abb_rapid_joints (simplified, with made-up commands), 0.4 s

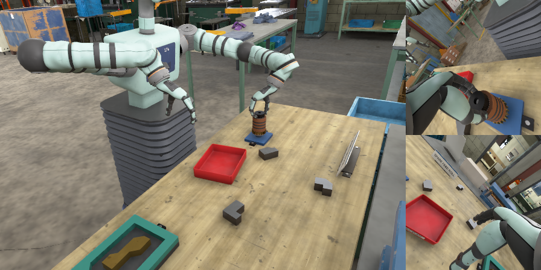R joints 101 104 -84 133 -125 71 -140, 450 -307 227, 0 0 -100, 100 0 0, 81, tips 13 -10 103, 18 89 104, 3 90 105. L joints 83 29 -57 55 144 -109 -48, 553 39 113, 0 1 -100, 55 83 0, 35, tips 12 -14 104, 18 -63 105, 3 -61 105. Torso joints 212. Base. Camera 969 -909 594, -52 71 -48, 83 56 -6
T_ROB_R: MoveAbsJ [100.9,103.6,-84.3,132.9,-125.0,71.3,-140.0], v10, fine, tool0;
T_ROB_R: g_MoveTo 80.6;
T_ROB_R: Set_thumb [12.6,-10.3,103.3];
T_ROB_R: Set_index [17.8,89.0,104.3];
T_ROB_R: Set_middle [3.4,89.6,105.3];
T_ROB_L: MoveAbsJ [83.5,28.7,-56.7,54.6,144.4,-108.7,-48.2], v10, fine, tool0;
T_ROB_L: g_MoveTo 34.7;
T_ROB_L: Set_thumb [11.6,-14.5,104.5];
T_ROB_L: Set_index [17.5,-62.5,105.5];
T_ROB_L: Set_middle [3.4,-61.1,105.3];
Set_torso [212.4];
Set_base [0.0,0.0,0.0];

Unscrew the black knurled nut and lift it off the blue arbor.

T_ROB_R: MoveAbsJ [100.9,103.6,-84.3,132.8,-124.9,71.2,-140.1], v10, fine, tool0;
T_ROB_L: MoveAbsJ [77.6,44.1,-60.5,86.5,110.1,-68.6,-1.9], v400, fine, tool0;
T_ROB_L: g_MoveTo 17.8;
T_ROB_L: Set_thumb [13.7,-27.2,102.5];
T_ROB_L: Set_index [17.5,-54.1,103.5];
T_ROB_L: Set_middle [3.6,-57.3,104.3];
Set_base [0.0,-0.1,0.0];
